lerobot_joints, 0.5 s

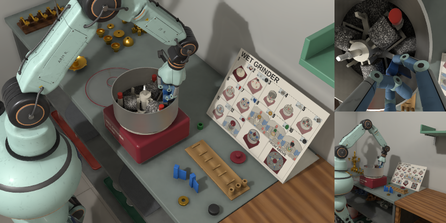R joints 12 32 101 12 55 17, 447 -57 204, -18 19 -97, 78 -57 -26, 23, tips 0 28 100, 20 2 147, -8 5 144. Torso joints 312. Base. Camera -258 -1009 1365, 41 55 -73, 80 -60 0
{"j1.pos": 11.9, "j2.pos": 32.1, "j3.pos": 100.9, "j4.pos": 11.6, "j5.pos": 55.4, "j6.pos": 16.8, "grip.pos": 16, "thumb_x.pos": 0.0, "thumb_y.pos": 28.4, "thumb_z.pos": 100.0, "index_x.pos": 20.4, "index_y.pos": 2.4, "index_z.pos": 146.8, "middle_x.pos": -8.2, "middle_y.pos": 4.8, "middle_z.pos": 143.8, "t1.pos": 312.1, "forward.pos": 0.0, "left.pos": 0.0, "turn_left.pos": 0.0}

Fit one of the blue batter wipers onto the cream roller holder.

{"j1.pos": 11.2, "j2.pos": 30.8, "j3.pos": 102.2, "j4.pos": 10.4, "j5.pos": 54.0, "j6.pos": 18.1, "grip.pos": 12, "thumb_x.pos": 0.0, "thumb_y.pos": 25.6, "thumb_z.pos": 97.5, "index_x.pos": 15.7, "index_y.pos": 5.1, "index_z.pos": 146.0, "middle_x.pos": -5.7, "middle_y.pos": 6.5, "middle_z.pos": 143.3, "t1.pos": 311.9, "forward.pos": 0.1, "left.pos": 0.0, "turn_left.pos": 0.0}
